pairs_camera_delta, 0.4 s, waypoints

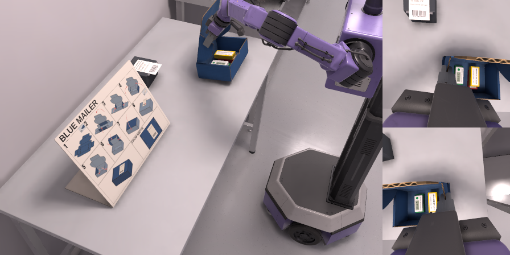R 159 -493 1695, -40 53 75, 34 -68 65, 2. L 68 -348 1557, -37 48 79, 48 -63 61, 2. Base. Camera 1060, 0 -70 -72

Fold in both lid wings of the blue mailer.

R: position x=-1 y=-12 z=+21 rotation rx=-0.7 ry=-23.5 rz=-25.3 grip=+18 | L: position x=-15 y=+14 z=-4 rotation rx=-0.2 ry=+24.8 rz=+24.1 grip=+18 | base forward=+0 left=+0 turn_left=+0.0
